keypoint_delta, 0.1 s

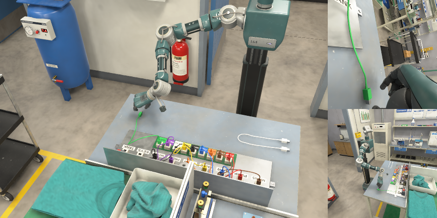R -184 1144 1241, -13 88 46, -96 0 -27, 22, tips 15 21 124, 15 73 126, 6 44 74, -10 40 66, -22 39 60. Base. Camera 2003, -4 68 73, 100 5 0

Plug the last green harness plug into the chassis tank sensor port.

R475485510529513464535513487t500500500m500500500r500500500l501500499 B500500500
